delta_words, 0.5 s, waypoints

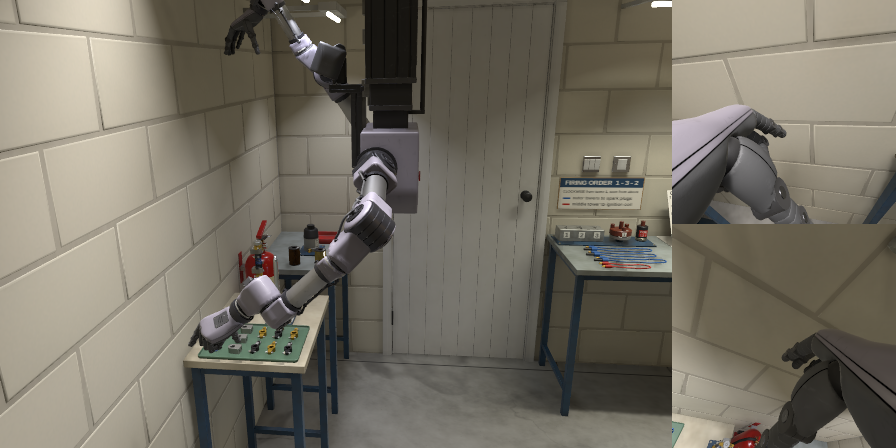R -314 -63 1870, -3 100 -1, -92 -3 40, 96, tips 15 -12 123, 26 105 124, 5 106 125, -16 106 122, -40 102 103. L -332 678 1226, -19 89 42, 94 4 34, 72, tips 15 12 123, 26 -105 125, 5 -44 74, -11 -40 66, -27 -38 60. Base. Camera 912, -1 28 96, 100 2 0

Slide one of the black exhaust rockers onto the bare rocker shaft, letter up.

R right 0 L right 166 down 122 away 11 tipaway 2 ccw 24 tipright 6 close 1t500500500i500501500m500500500r500500500l500500500
